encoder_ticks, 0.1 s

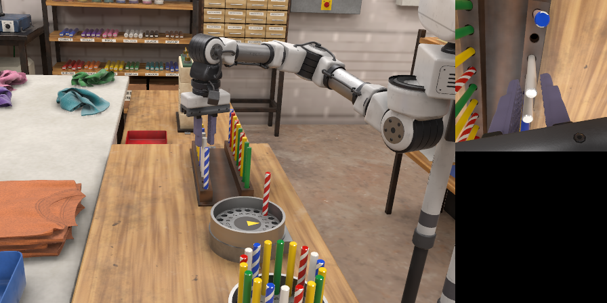R joints 52 102 -78 104 -76 99 -74, 717 10 133, 0 -1 -100, 78 62 -1, 22. Torso joints 575. Base. Camera 463 1104 555, 16 -91 -37, -98 -19 4
2642,3205,1160,3234,1186,3174,1202,22,575,0,0,2048

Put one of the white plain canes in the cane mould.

2642,3204,1159,3236,1185,3172,1203,22,575,0,0,2048
